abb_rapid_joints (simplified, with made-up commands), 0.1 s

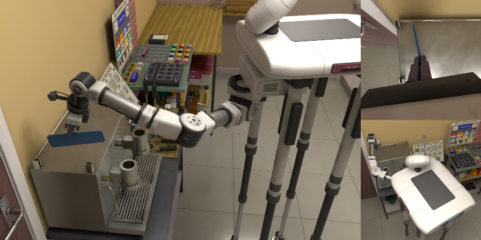R joints -48 101 71 70 86 89 -22, 895 100 460, 35 -15 -92, -7 -99 13, 4. Torso joints 687. Base. Camera 651 1141 1211, -11 -81 -57, -99 14 0
MoveAbsJ [-48.2,101.3,70.7,69.8,86.1,89.2,-21.7], v10, fine, tool0;
g_MoveTo 3.5;
Set_torso [687.2];
Set_base [0.0,0.0,0.0];

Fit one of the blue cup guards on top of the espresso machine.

MoveAbsJ [-45.3,100.7,70.1,57.4,85.7,88.2,-5.4], v500, fine, tool0;
g_MoveTo 0.1;
